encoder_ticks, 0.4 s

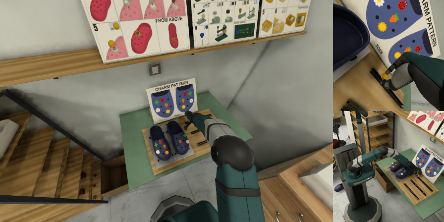R joints -69 57 78 2 -28, 319 666 889, 32 4 -95, -1 100 4, 11, tips 15 28 125, 15 64 126, 7 44 71. Torso joints 671. Base. Head 70 50. Camera -33 246 1618, 22 60 -77, 94 -34 0
1264,2691,2939,2073,1734,11,15,28,125,15,64,126,7,44,71,671,0,0,2048,2843,2618

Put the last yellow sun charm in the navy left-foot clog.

1252,2528,3271,1794,1737,0,15,31,124,16,60,126,7,43,71,671,0,0,2048,2843,2618
